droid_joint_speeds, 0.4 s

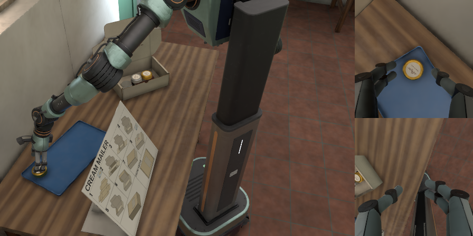R joints -13 3 125 11 -109 122, 345 -217 994, 6 12 -99, -45 -88 -13, 44, tips 0 -31 146, 12 30 146, -12 30 146. L joints -32 59 56 59 -34 153, 170 765 855, 4 35 -94, 99 -11 0, 70, tips 0 44 146, 12 -43 147, -12 -43 147. Torso joints 903. Base. Camera -810 825 1944, 58 -43 -70, -56 -83 5

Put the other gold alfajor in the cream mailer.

[0.00, 0.00, 0.00, 0.00, 0.00, 0.00, 0.65, 0.000, 0.000, 0.000, 0.000, 0.000, 0.000, 0.000, 0.000, 0.000, 0.29, -0.21, -0.28, -0.13, 0.02, -0.22, 0.44, 0.000, 0.000, 0.000, 0.000, 0.000, 0.000, 0.000, 0.000, 0.000, 0.000, 0.000, 0.000, 0.000]
